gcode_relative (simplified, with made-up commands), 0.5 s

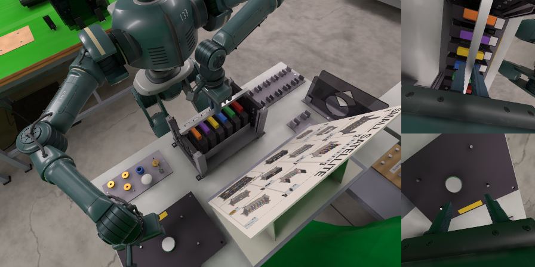R 544 -387 112, 0 0 -100, -27 -96 0, 62. L 359 -8 200, 1 0 -100, -100 0 -1, 13. Base. Camera 731 -255 763, -49 23 -84, 57 81 -11

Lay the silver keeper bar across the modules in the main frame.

T2 G91 G1 X-0.2 Y0.1 Z-19.7 A-0.2 B0.7 C0.0 S0.0
